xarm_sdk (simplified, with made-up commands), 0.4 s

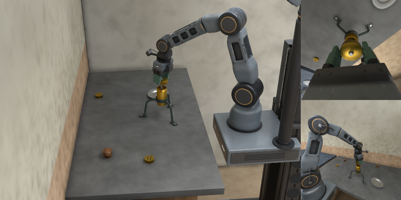R 415 -237 210, 12 -10 -99, -64 -77 0, 58. Base. Camera 558 1493 1069, -4 -87 -49, -100 7 -3
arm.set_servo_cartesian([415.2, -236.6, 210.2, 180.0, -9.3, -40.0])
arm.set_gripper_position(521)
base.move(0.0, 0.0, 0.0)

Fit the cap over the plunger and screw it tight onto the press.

arm.set_servo_cartesian([415.3, -236.7, 183.4, 180.0, -9.4, -40.0])
arm.set_gripper_position(403)
